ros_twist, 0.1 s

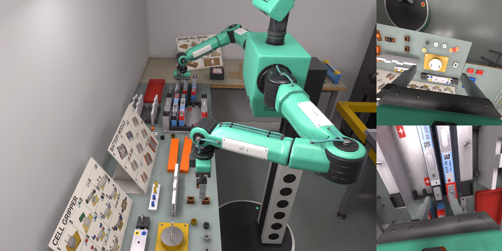R 468 -582 174, -1 -1 -100, 100 -1 -1, 44. L 353 504 352, 0 0 -100, 0 100 0, 110. Base. Camera 388 1228 1056, 2 -84 -55, -100 -3 1

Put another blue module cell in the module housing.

right_twist: {linear: {x: -0.087, y: -0.254, z: -0.001}, angular: {x: 0.00, y: 0.04, z: -0.02}}
right_gripper: {position: 0.045}
left_twist: {linear: {x: 0.000, y: 0.000, z: 0.000}, angular: {x: 0.00, y: 0.00, z: 0.00}}
left_gripper: {position: 0.110}
cmd_vel: {linear: {x: 0.000, y: 0.000}, angular: {z: 0.00}}
